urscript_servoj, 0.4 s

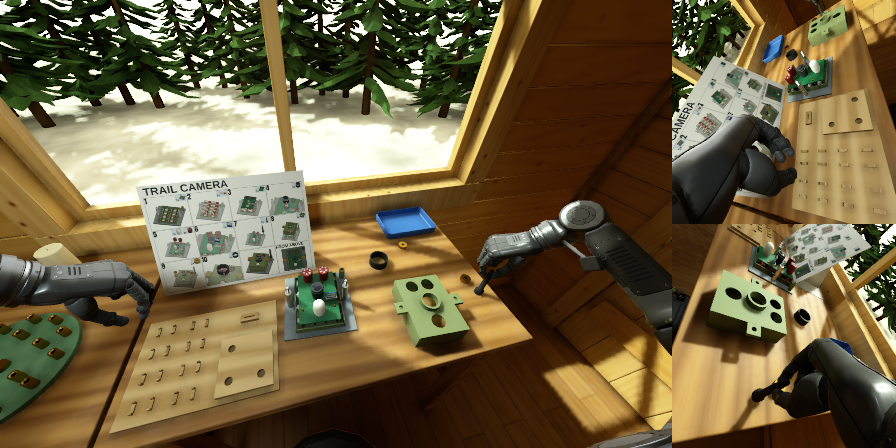R joints 5 68 10 83 102 -87 -70, 375 -503 73, 0 0 -100, 48 88 1, 0, tips 15 37 124, 16 58 125, 6 44 71, -10 40 62, -21 40 57. L joints 93 83 -86 119 108 -60 -27, 378 288 173, 0 1 -100, -51 86 1, 13, tips 15 -33 125, 24 -61 126, 7 -61 126, -10 -41 66, -22 -39 59. Torso joints 294. Base. Camera 94 -20 566, 74 -17 -65, -22 -98 1
servoj([0.0913, 1.1893, 0.1708, 1.4413, 1.7736, -1.5137, -1.2267]) # right
rq_move(255) # right
set_thumb([0.015, 0.037, 0.124]) # right
set_index([0.016, 0.058, 0.125]) # right
set_middle([0.006, 0.044, 0.071]) # right
set_ring([-0.010, 0.040, 0.062]) # right
set_little([-0.021, 0.040, 0.057]) # right
servoj([1.6162, 1.4469, -1.4989, 2.0718, 1.8834, -1.0553, -0.4798]) # left
rq_move(221) # left
set_thumb([0.015, -0.033, 0.125]) # left
set_index([0.024, -0.061, 0.126]) # left
set_middle([0.007, -0.061, 0.126]) # left
set_ring([-0.010, -0.041, 0.066]) # left
set_little([-0.022, -0.039, 0.059]) # left
set_torso([0.294])
set_base([0.000, 0.000, 0.0000])

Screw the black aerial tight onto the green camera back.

servoj([0.1168, 1.2065, 0.1675, 1.4484, 1.7877, -1.5364, -1.2105]) # right
set_thumb([0.015, 0.041, 0.122]) # right
set_index([0.017, 0.053, 0.123]) # right
set_middle([0.006, 0.044, 0.066]) # right
set_ring([-0.010, 0.040, 0.059]) # right
set_little([-0.021, 0.041, 0.053]) # right
rq_move(223) # left
set_little([-0.021, -0.039, 0.059]) # left
set_base([0.000, 0.000, -0.0003])
